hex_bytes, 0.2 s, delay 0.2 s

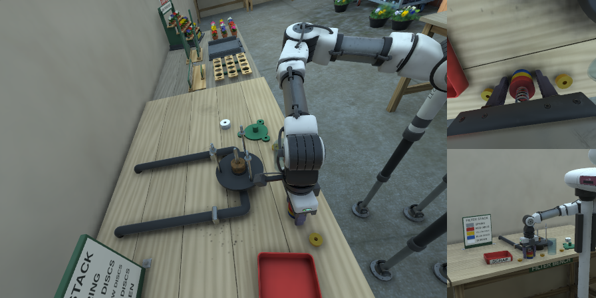R 95 518 258, 0 100 -1, -8 1 100, 56. Base. Camera 534, -13 70 70, 98 19 0

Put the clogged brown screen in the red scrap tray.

8027FD7288008008007D2800800800
